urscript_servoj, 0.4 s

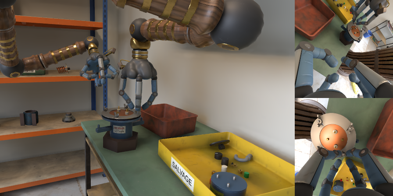R joints 34 75 -98 124 74 -92 124, 497 -35 175, 0 0 -100, 84 -55 -1, 27, tips 0 -23 178, 24 0 178, 0 24 179, -23 0 179. L joints 87 47 -81 113 101 -99 111, 499 291 219, -11 -76 -65, -10 -64 76, 14, tips 0 0 178, 34 0 132, 0 -34 132, -34 0 132. Torso joints 396. Base. Camera 16 -762 401, 57 79 -22, 82 -58 4
servoj([0.6015, 1.3128, -1.7028, 2.1718, 1.2856, -1.6041, 2.1592]) # right
rq_move(219) # right
set_thumb([0.000, -0.023, 0.178]) # right
set_index([0.024, 0.000, 0.178]) # right
set_middle([0.000, 0.024, 0.179]) # right
set_ring([-0.023, 0.000, 0.179]) # right
servoj([1.5249, 0.8241, -1.4177, 1.9775, 1.7691, -1.7267, 1.9294]) # left
rq_move(236) # left
set_thumb([0.000, 0.000, 0.178]) # left
set_index([0.034, 0.000, 0.132]) # left
set_middle([0.000, -0.034, 0.132]) # left
set_ring([-0.034, 0.000, 0.132]) # left
set_torso([0.396])
set_base([0.000, 0.000, 0.0000])

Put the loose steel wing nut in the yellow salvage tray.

servoj([0.6066, 1.2893, -1.7292, 2.1631, 1.2516, -1.5932, 2.1802]) # right
rq_move(220) # right
rq_move(237) # left
set_thumb([0.000, -0.001, 0.178]) # left
set_ring([-0.034, 0.000, 0.133]) # left
set_base([0.000, 0.000, 0.0001])
